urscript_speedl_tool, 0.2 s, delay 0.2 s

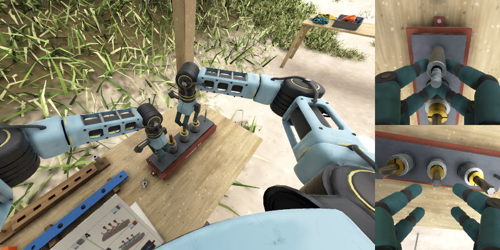R 1 454 394, 0 100 1, 56 -1 83, 38, tips 19 -27 131, 19 27 131, -19 27 131, -19 -27 131. L -119 541 295, 2 100 -3, -73 3 69, 14, tips 19 14 130, 19 -16 131, -19 -6 127, -19 5 127. Base. Camera 676, 0 77 64, 100 0 0

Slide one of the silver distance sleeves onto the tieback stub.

speedl(in_tool([0.000, 0.000, 0.000, 0.00, 0.00, 0.00]), a=5) # right
rq_move(168) # right
set_thumb([0.000, 0.000, 0.000]) # right
set_index([0.000, 0.000, 0.000]) # right
set_middle([0.000, 0.000, 0.000]) # right
set_ring([0.000, 0.000, 0.000]) # right
speedl(in_tool([0.000, 0.000, 0.000, 0.00, 0.00, 0.00]), a=5) # left
rq_move(254) # left
set_thumb([0.001, 0.014, 0.010]) # left
set_index([0.000, -0.017, 0.010]) # left
set_middle([0.000, -0.009, 0.003]) # left
set_ring([0.000, 0.009, 0.004]) # left
set_base([0.000, 0.000, 0.00])
